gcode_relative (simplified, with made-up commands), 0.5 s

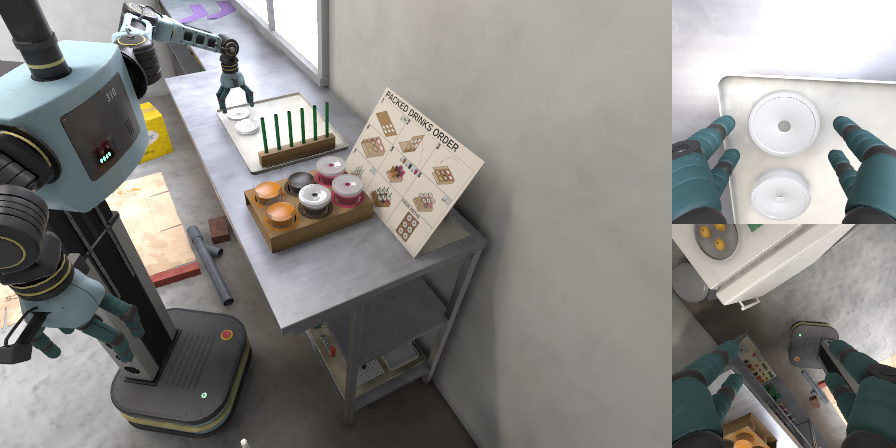R 307 -412 1189, 0 0 -100, -100 -9 0, 84, tips 18 -50 132, 19 50 131, -19 50 131, -19 -50 131. L 104 704 939, 0 0 -100, 80 60 0, 92, tips 19 54 131, 19 -54 131, -19 -53 131, -19 54 131. Base. Camera 673 -648 1698, -9 71 -70, 99 14 1

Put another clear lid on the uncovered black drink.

T2 G91 G1 X0.5 Y1.2 Z-20.8 A0.0 B0.0 C0.0 S92.1
